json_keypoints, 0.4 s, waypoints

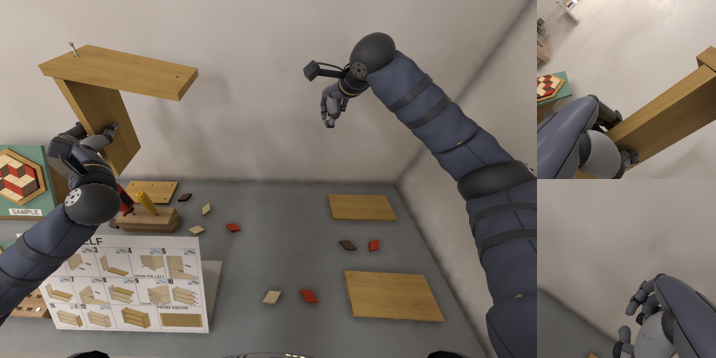R 627 -167 374, 0 0 -100, 100 4 0, 6, tips 17 31 106, 18 62 107, 6 44 74, -10 40 66, -21 39 59. L 530 381 430, 99 -11 0, -11 -98 -17, 9, tips 14 -32 124, 20 -56 125, 5 -57 125, -12 -57 118, -28 -56 108. Base. Head 0 47. Camera 129 -1 673, 68 0 -73, 0 -100 0
{"right": {"points": [627.2, -167.3, 494.2, 614.2, -167.9, 374.1, 640.7, -166.9, 374.2], "thumb": [17.4, 31.4, 106.4], "index": [17.9, 62.3, 107.4], "middle": [6.3, 43.5, 73.9], "ring": [-9.7, 39.9, 65.6], "little": [-21.2, 39.0, 59.4]}, "left": {"points": [410.7, 394.1, 430.0, 528.5, 367.0, 427.2, 531.6, 395.8, 432.3], "thumb": [13.9, -31.9, 124.1], "index": [20.2, -55.8, 124.5], "middle": [5.0, -56.7, 124.7], "ring": [-11.8, -56.8, 118.5], "little": [-27.8, -55.5, 108.4]}, "base": [0.0, 0.0, 0.000], "head": [0.000, 0.821]}

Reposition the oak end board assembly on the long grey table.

{"right": {"points": [628.8, -165.7, 493.2, 614.8, -165.7, 373.2, 641.6, -164.7, 373.1], "thumb": [17.6, 32.0, 106.3], "index": [17.8, 62.3, 107.3], "middle": [6.2, 43.6, 73.4], "ring": [-9.8, 40.0, 65.0], "little": [-21.3, 39.8, 59.4]}, "left": {"points": [411.2, 395.7, 430.7, 529.5, 373.2, 429.0, 531.6, 392.8, 432.2], "thumb": [27.0, -86.7, 85.2], "index": [19.9, -31.6, 112.0], "middle": [4.8, -44.1, 118.3], "ring": [-11.1, -49.9, 115.5], "little": [-26.7, -49.8, 106.4]}, "base": [0.0, 0.0, 0.124]}
